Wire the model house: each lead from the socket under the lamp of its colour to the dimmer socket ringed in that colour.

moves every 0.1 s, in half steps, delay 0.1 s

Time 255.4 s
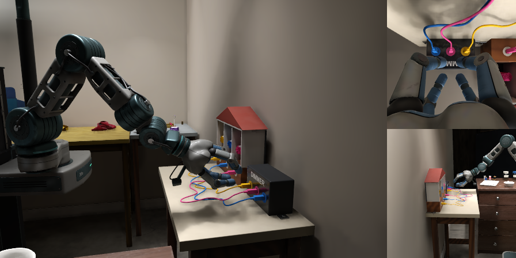C510 R529565445585551516522439576036t500472657i528500657m500527658r473500657e426480440

R453464490t500470500i530500500m500531500r469500500
R447460490
R455466490
R467474493
R482484497
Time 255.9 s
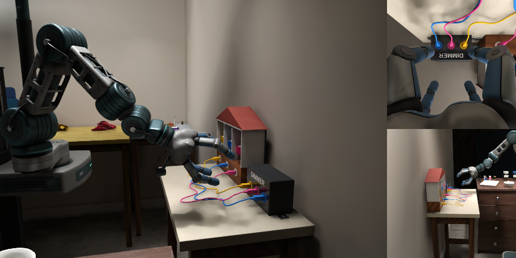C510 R517556442585551516522439576099t500441657i558500658m500559658r441500658e414473440

hold
Ri501500500
hold
hold
hold
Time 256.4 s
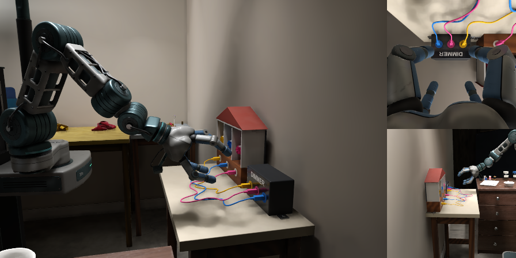C510 R516555442585551516522439576100t500441657i559500658m500560658r440500657e411472440

hold
hold
hold
hold
hold
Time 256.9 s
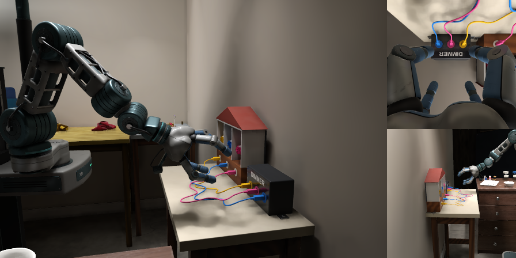C510 R516555442585551516522439576100t500441657i559500658m500560658r440500657e411472440

done
